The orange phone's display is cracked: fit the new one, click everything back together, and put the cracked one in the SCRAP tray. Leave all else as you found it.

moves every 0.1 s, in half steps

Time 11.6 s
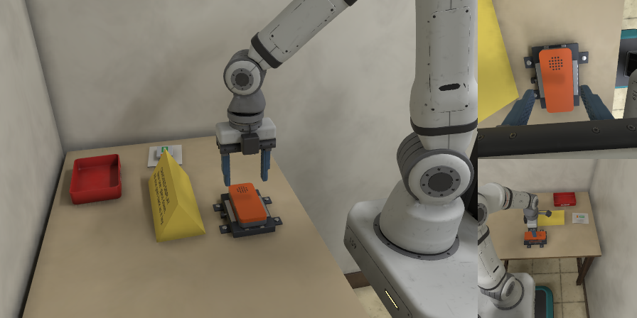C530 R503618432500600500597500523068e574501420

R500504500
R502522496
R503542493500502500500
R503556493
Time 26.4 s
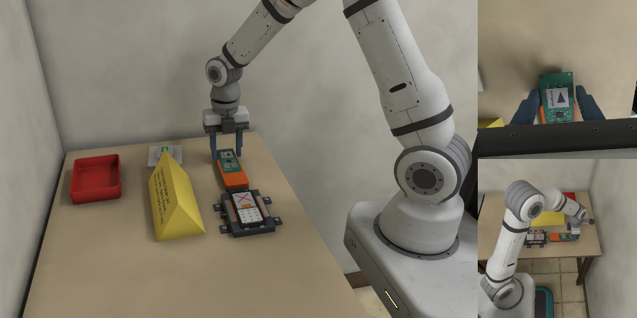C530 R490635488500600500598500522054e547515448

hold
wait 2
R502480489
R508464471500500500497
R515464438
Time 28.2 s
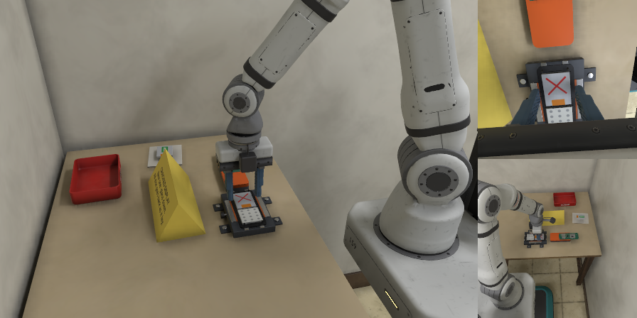C530 R502631437500600500597500522051e563504424

hold
hold
hold
R500512500
R498522501
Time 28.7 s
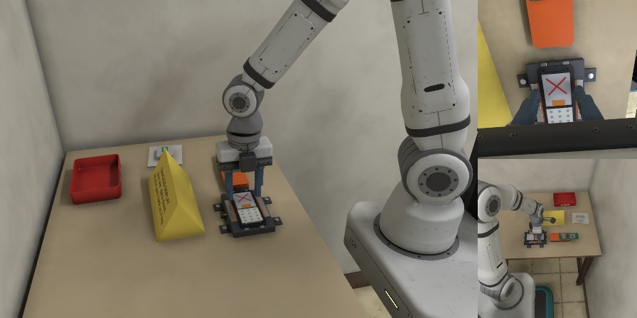C530 R502632437500600500597500522051e562504424

R498520501
hold
hold
R503500501500500500488
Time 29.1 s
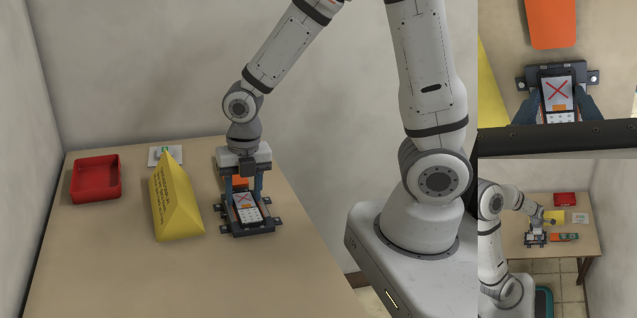C530 R501634437500600500597500522051e560505424

hold
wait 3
R500500500500500500497
hold
hold
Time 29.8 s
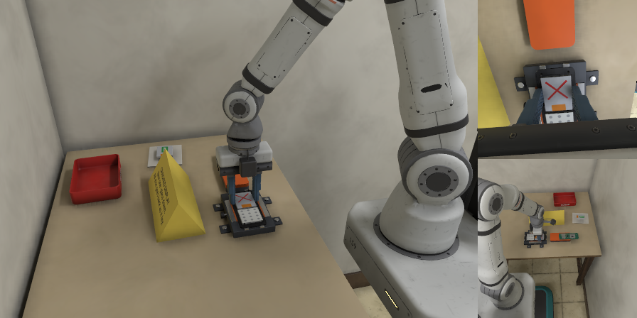C530 R502634437500600500597500523041e560505424

R500490500
R498480504
R493472519
R488474541
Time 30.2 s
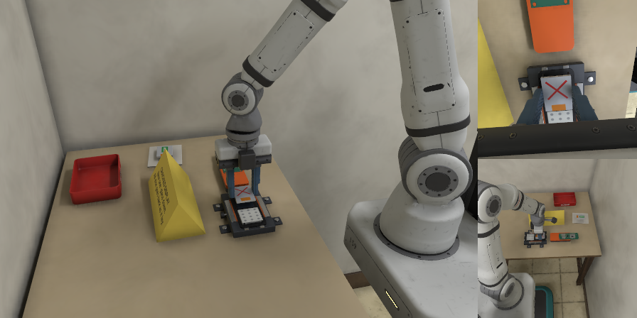C530 R501630440500600500597500523041e562504424

R480480568
R477490589
R473498601
R472500604
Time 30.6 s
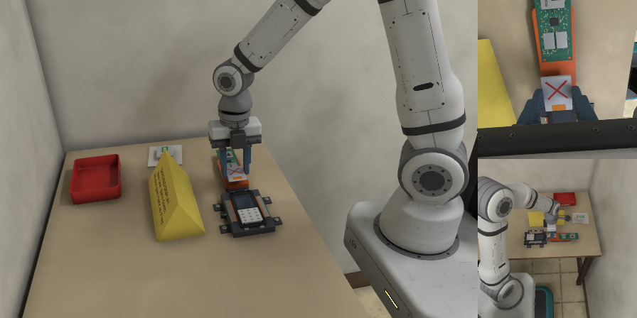C530 R496628458500600499597500523041e559506431

R472500604
R472500604
R470500605
R470500605
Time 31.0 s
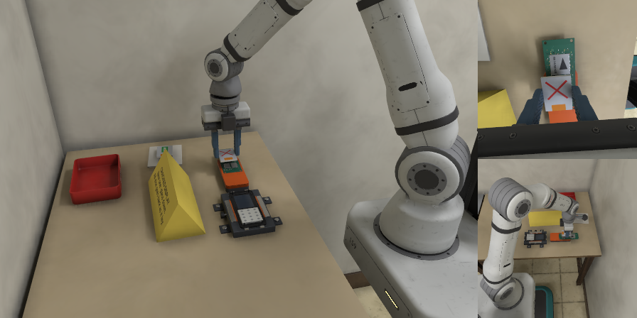C530 R490628480500600499597500523041e552510441

R472500604
R473504601
R475516597
R476530587
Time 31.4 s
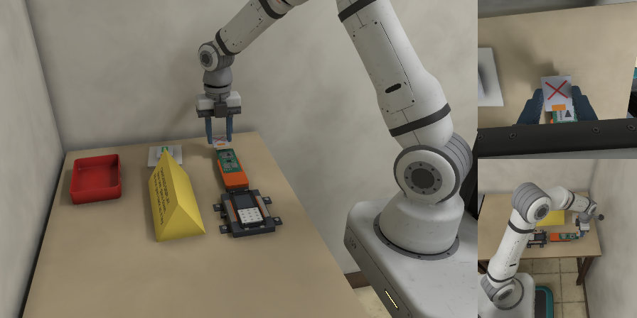C530 R485630501500600499597500523041e545517453

R483542559
R492546529
R498536508
R501524502
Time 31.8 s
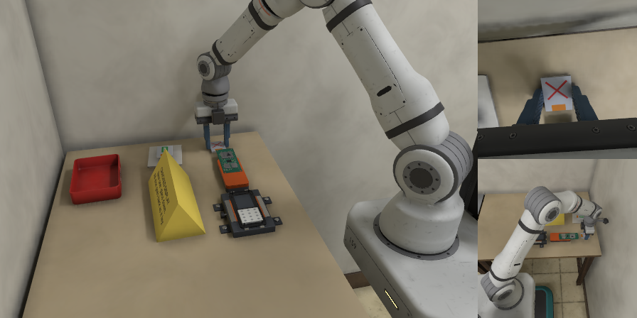C530 R483639507500600500597500523041e540524460

R500512500
hold
hold
R499506498500500500511
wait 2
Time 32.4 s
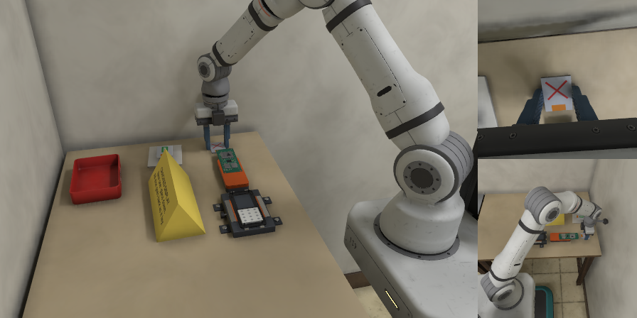C530 R483639507500600500597500523044e540524460

hold
hold
hold
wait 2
R496480498500502500503
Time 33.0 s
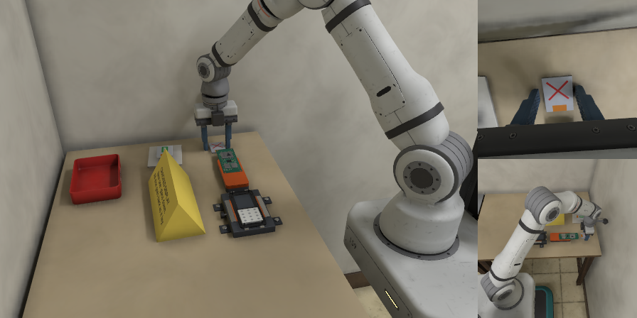C530 R483639507500600500597500523052e539524460

R484456494500502500503
R451450484500504500500
R420464473500504500500
R400482467500506500500
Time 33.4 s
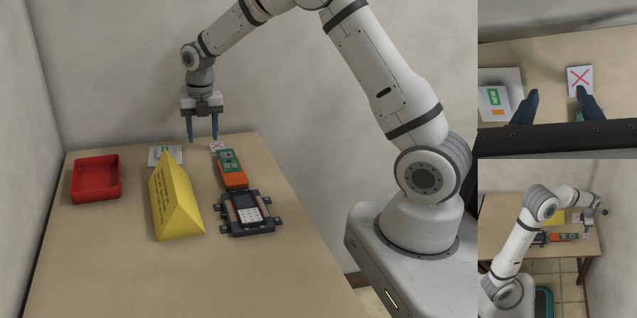C530 R471631503500600500598500520055e537524457

R396494465500506500500
R400502467500506500500
R409506470
R436508479
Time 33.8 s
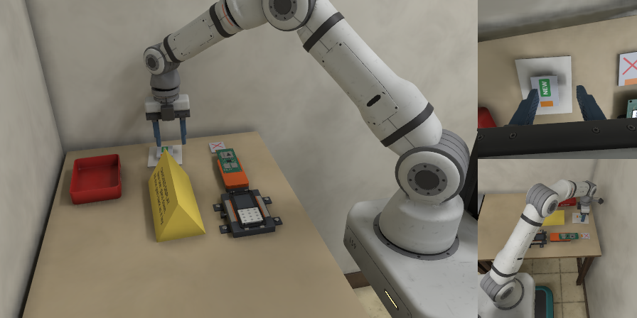C530 R451631497501600500599499516055e525533455

R464512488501502502500
R485510495
hold
R501498502498500501500
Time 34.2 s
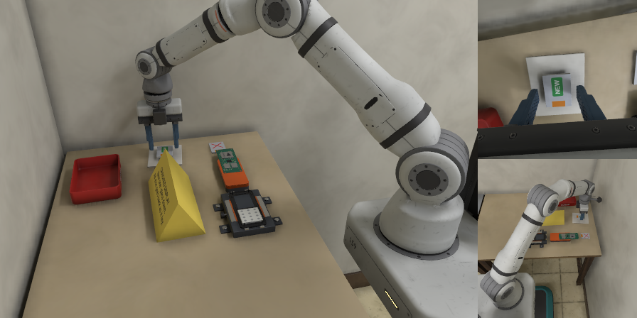C530 R448633496500600500599500515055e522536455

hold
hold
R501510497500502500500
R501520497500504500500
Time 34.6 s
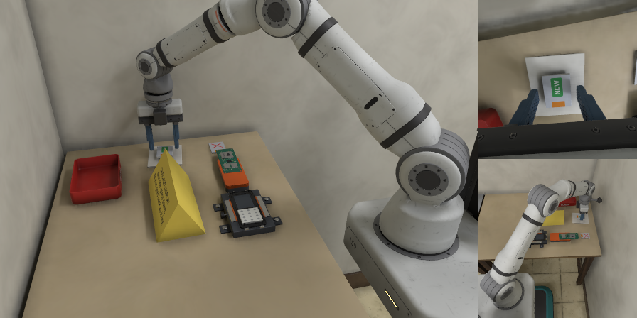C530 R448634496500600500599500514055e522536455

R501516497
R502506499
hold
hold
R500500500500500500484
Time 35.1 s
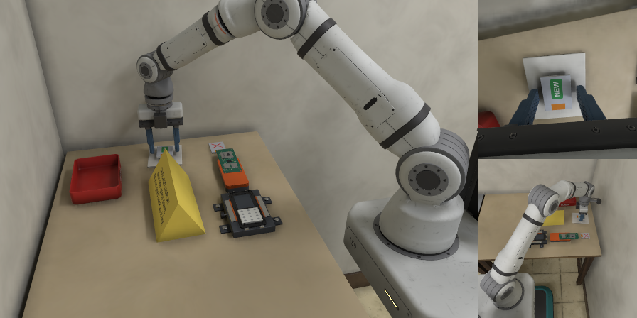C530 R448635495500600500599500514055e522537455

hold
hold
hold
hold
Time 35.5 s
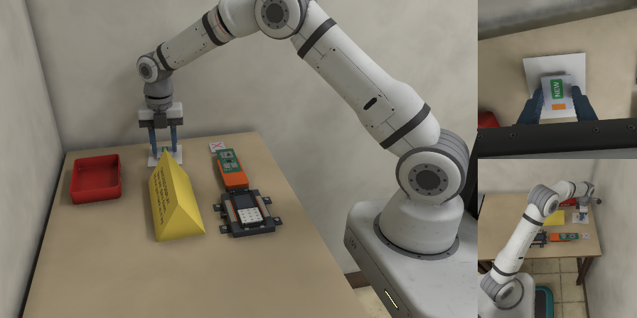C530 R448635495500600500599500514041e522537455

hold
hold
R500500500500500500497
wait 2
R500482500
R502460499
R507430493500498500500
R516414485
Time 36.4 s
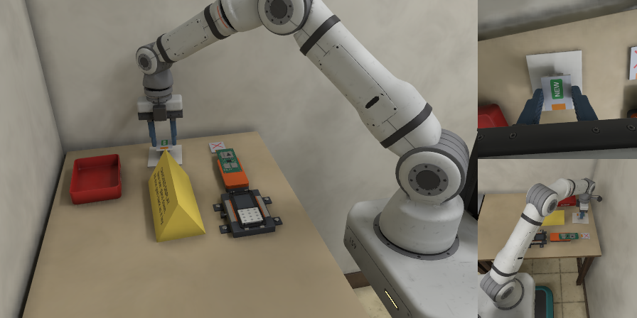C530 R449628495500600500599500514041e524534454

R532416465500498500500
R549434447500498500500
R563460431500496500500
R571484423
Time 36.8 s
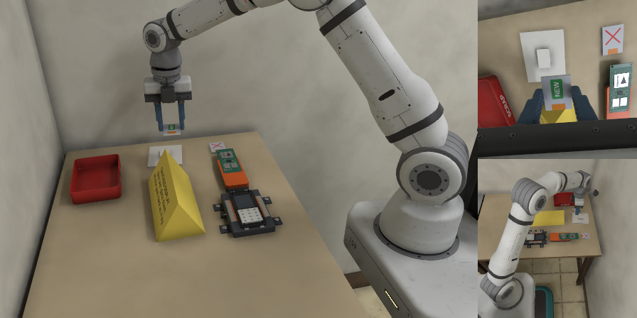C530 R458614485499600500599501516041e535521446

R577496419499498498500
R577498417499498498500
R578500418500496500500
R575500418
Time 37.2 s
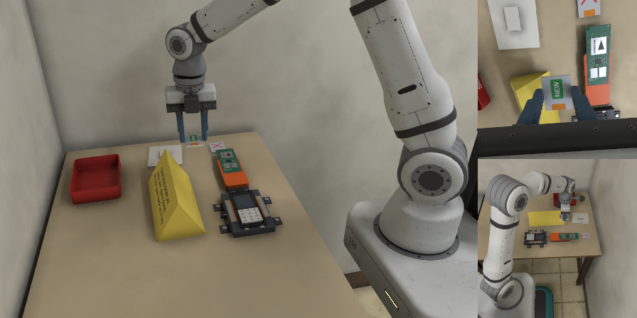C530 R474614468499600500598500518041e549510435

R577500419499498498500
R575500418499498498500
R575500418499496498500
R575506421
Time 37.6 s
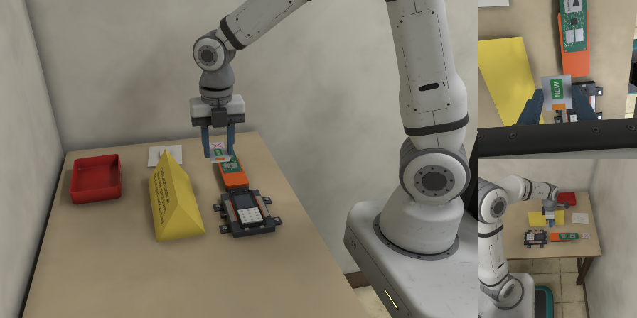C530 R489614450500600500598500520041e563504426

R567532430500498500500
R554558444500498500500
R534572464499496498500
R517572482
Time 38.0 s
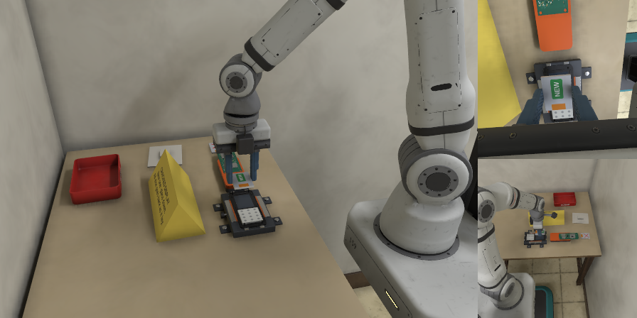C530 R501624438500600501598500522041e567502423

R507556493
R502534496
hold
hold
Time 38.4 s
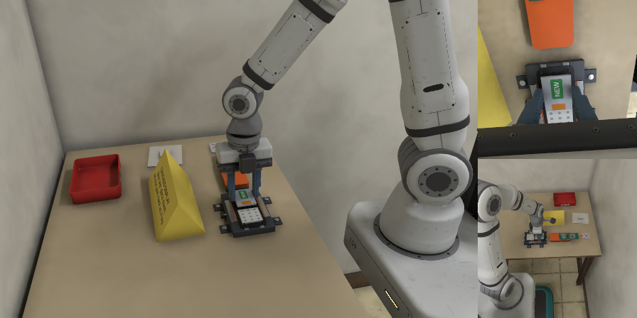C530 R502632437500600500597500522041e562504424

R500500500
hold
hold
R500504500
R500508500
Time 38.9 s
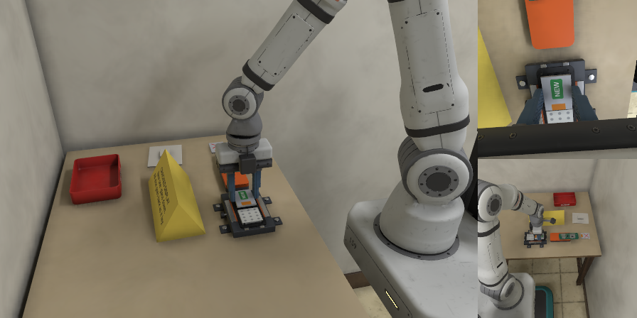C530 R502633437500600500597500522041e561504424

R500512500
R500512500500498500500
hold
hold
R500504500500500500511
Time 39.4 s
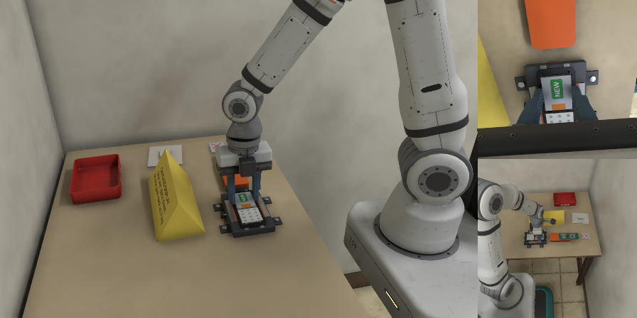C530 R502634437500600500597500523041e560505424

hold
hold
hold
hold
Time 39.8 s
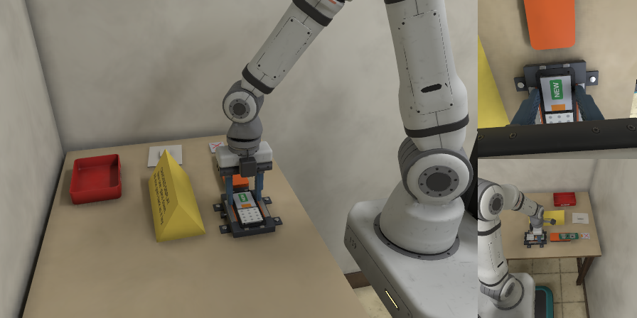C530 R502634437500600500597500523052e560505424

hold
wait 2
R497484509500500500503
R494466523
R488466558
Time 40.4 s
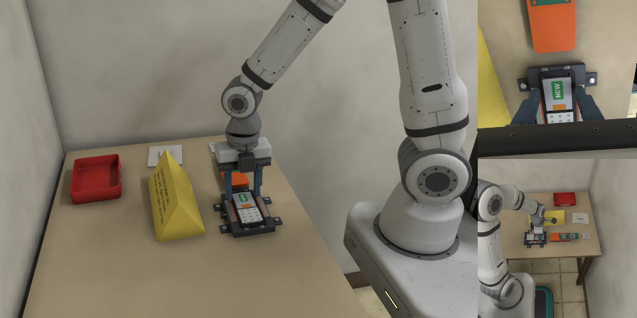C530 R501631439500600500597500523055e562504425

R479480590
R474494610500502500500
R474498614
R474500614
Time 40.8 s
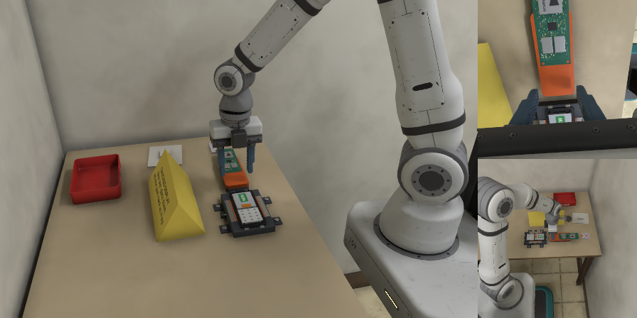C530 R496629460500600500597500522055e558506432

R472500616
R474502610
R477506601500502500500
R484512570
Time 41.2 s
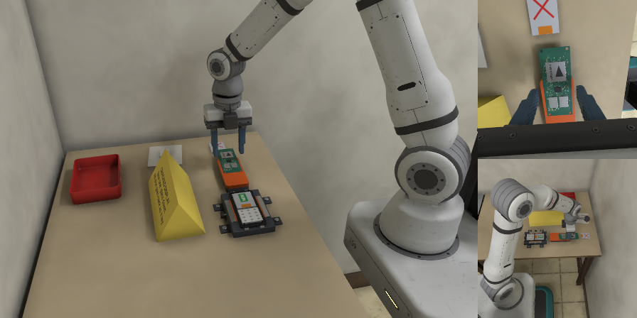C530 R491629483500600499598500522055e551511444

R490516540
R498510516
hold
R500500500
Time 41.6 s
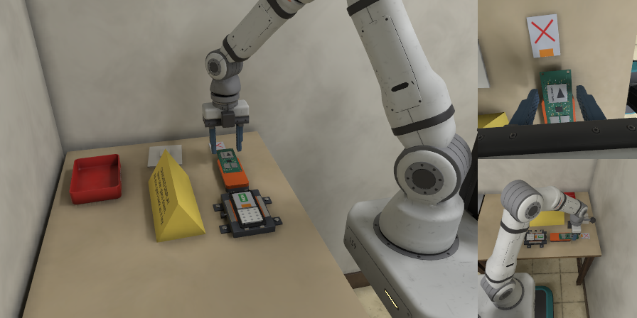C530 R490631488500600499598500521055e549514447

R499500498
hold
hold
R499512498
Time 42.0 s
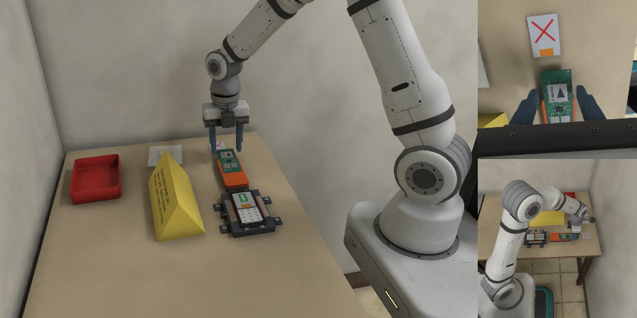C530 R490632488500600500598500521055e549514447

R499524498
R499522498
R500508500
hold
hold
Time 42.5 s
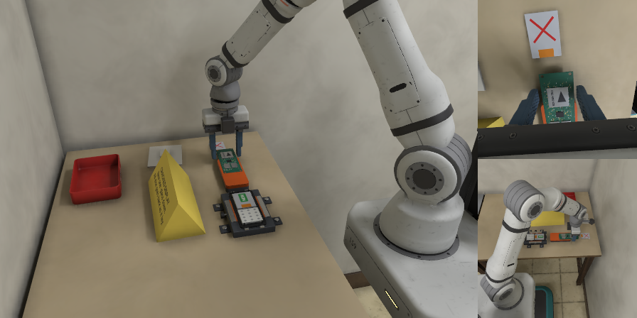C530 R490635488500600500598500521055e547515448

R500500500502500499489
hold
R500500500500500500500
hold
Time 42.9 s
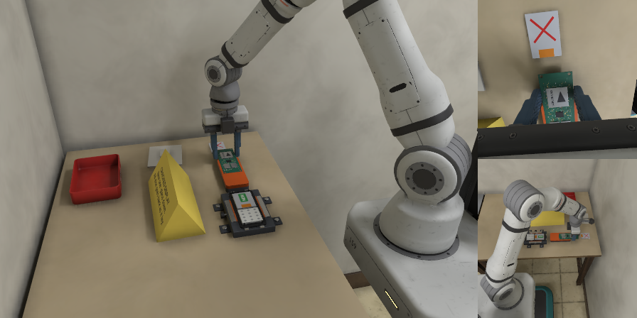C530 R490635488500600500598500522047e547515448

hold
hold
R500500500500500500497
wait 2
R501486494
R503472486
R511470457
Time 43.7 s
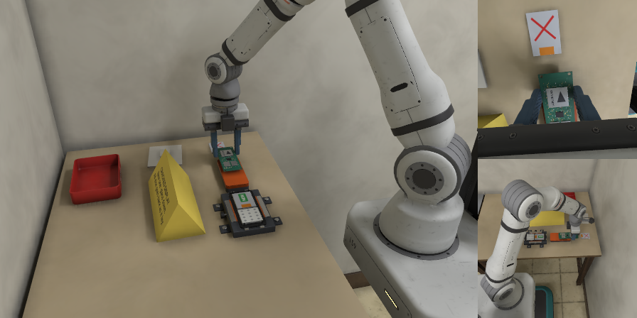C530 R490632487500600500598500522046e548513447

R518478431
R522488409
R524494401
R524498397
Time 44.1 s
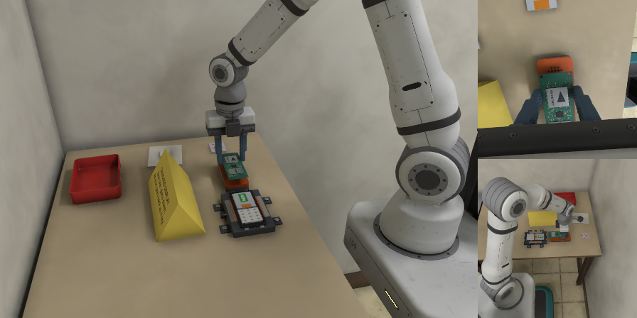C530 R494629470500600500598500521046e555508437

R524500397
R525500398500498500500
R524500401
R522502412
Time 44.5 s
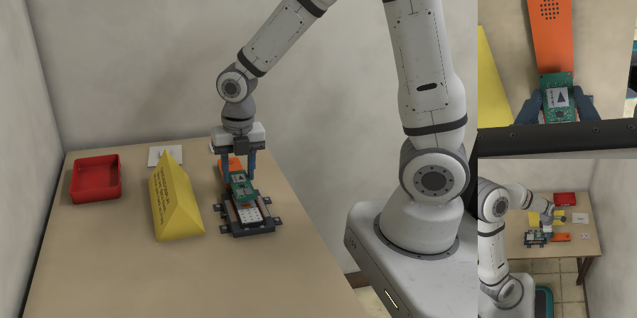C530 R499629448500600501597500522046e561504427

R517506427
R509512456
R504514481
R501510497
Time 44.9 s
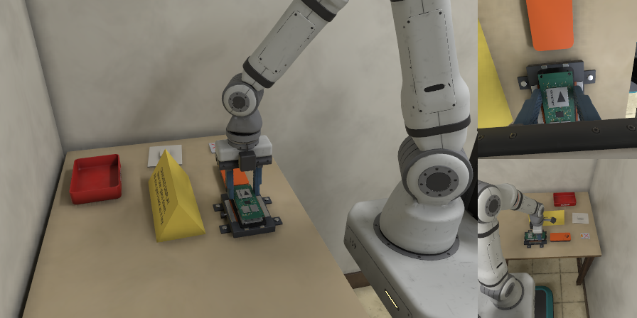C530 R501632438500600501597500522046e562504424

hold
hold
R500500500
hold
R500506500
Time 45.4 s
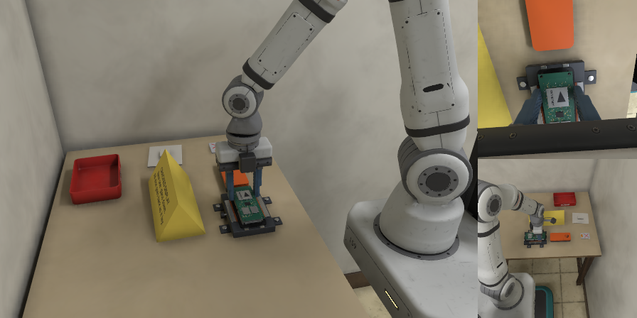C530 R502632438500600500597500522046e562504424

R500510500
R500512500
R500512500
hold
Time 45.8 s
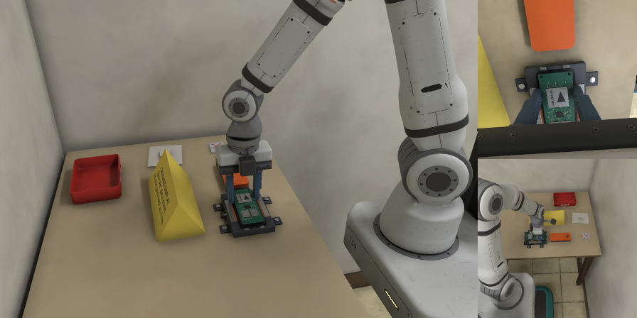C530 R501634438500600500597500522046e560505425

hold
R500502500500502500511
hold
hold
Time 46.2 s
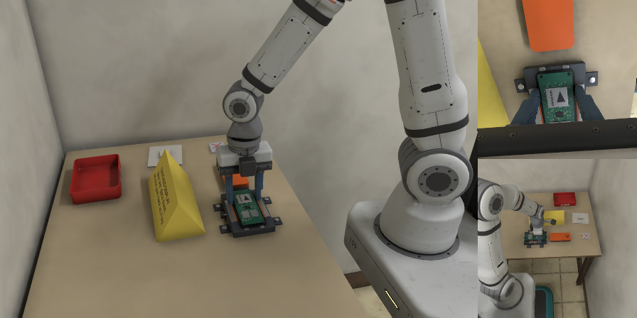C530 R502634438500600500598500522055e560505425

hold
hold
hold
R499484506500500500509
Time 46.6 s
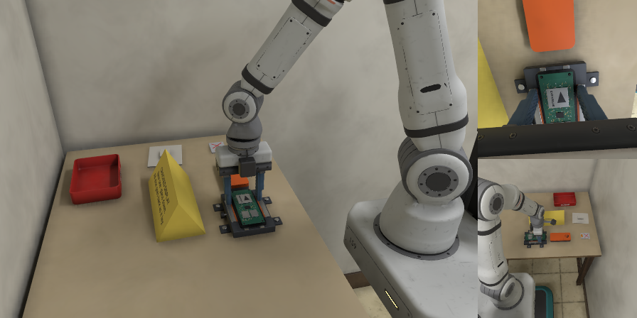C530 R501635438500600500598500521057e560505425

R497468514
R491468541
R482480569
R478492591
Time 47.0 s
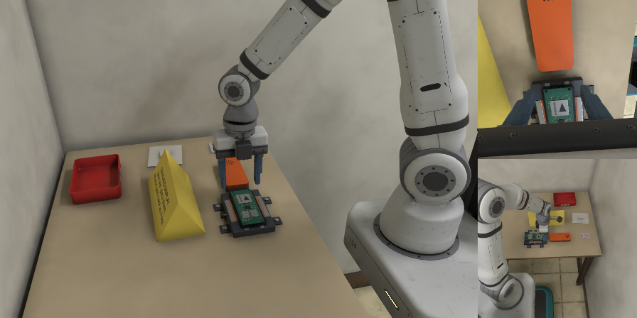C530 R499629448500600500598500521066e562504427

R478498598
R478502595
R481508584
R488514555500498500500
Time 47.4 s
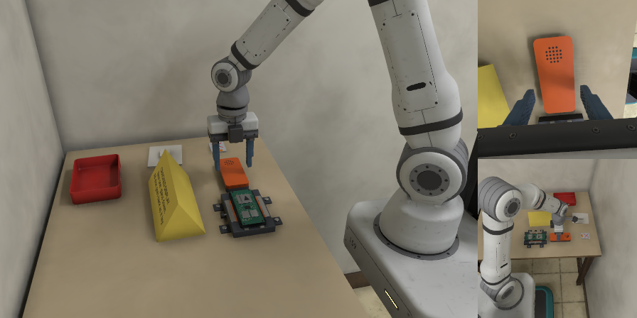C530 R495630467500600500598500522066e556507435

R495518529
R498512511
hold
hold
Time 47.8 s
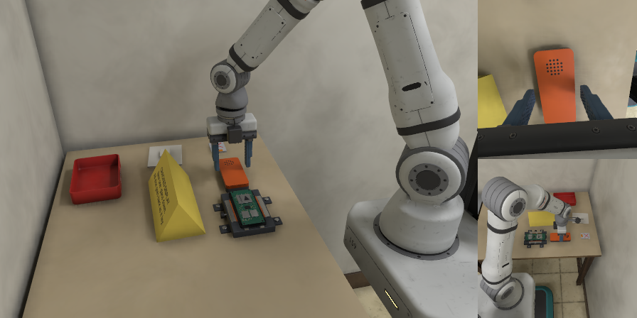C530 R494632469500600500597500522066e553509438

hold
hold
R499516498
R501530497
R501532497
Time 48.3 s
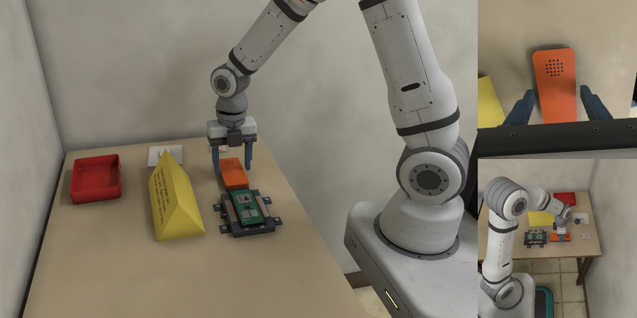C530 R494635469500600500597500522066e551510438

R500520500
R500510500
hold
hold
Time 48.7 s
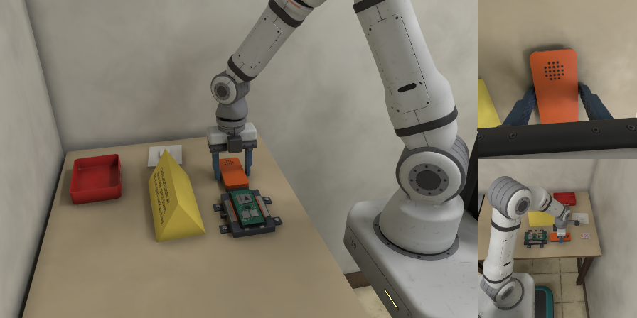C530 R494638469500600500597500522066e550511439

hold
R500498500500500500481
hold
R500500500
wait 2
